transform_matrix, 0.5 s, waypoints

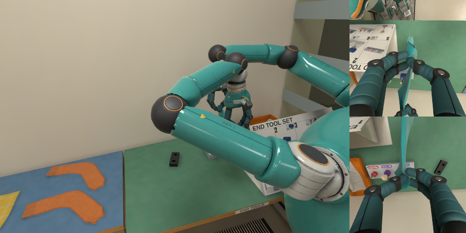R 482 40 1130, -1 -2 -100, 41 91 -2, 0, tips 0 -8 142, 12 4 145, -12 7 144. L 318 110 1132, -4 -7 -100, 42 90 -8, 0, tips 0 5 142, 12 -6 146, -12 -5 145. Base. Camera -103 650 1535, 75 -48 -46, -58 -81 -10
right matrix: -0.913 0.407 -0.007 0.482 0.407 0.913 -0.020 0.040 -0.002 -0.021 -1.000 1.130; gripper: 0.000; thumb: 0.000 -0.008 0.142; index: 0.012 0.004 0.145; middle: -0.012 0.007 0.144
left matrix: -0.908 0.417 -0.037 0.318 0.419 0.905 -0.075 0.110 0.002 -0.083 -0.997 1.132; gripper: 0.000; thumb: 0.000 0.005 0.142; index: 0.012 -0.006 0.146; middle: -0.012 -0.005 0.145
base: 0.000 0.000 0.000

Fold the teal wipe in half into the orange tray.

right matrix: -0.959 0.282 -0.021 0.482 0.283 0.956 -0.081 -0.033 -0.003 -0.083 -0.997 1.191; thumb: 0.000 0.008 0.133; index: 0.012 -0.012 0.136; middle: -0.012 -0.007 0.137
left matrix: -0.955 0.285 -0.079 0.309 0.296 0.923 -0.245 0.017 0.003 -0.258 -0.966 1.193; thumb: 0.000 -0.012 0.132; index: 0.012 0.011 0.137; middle: -0.012 0.010 0.137
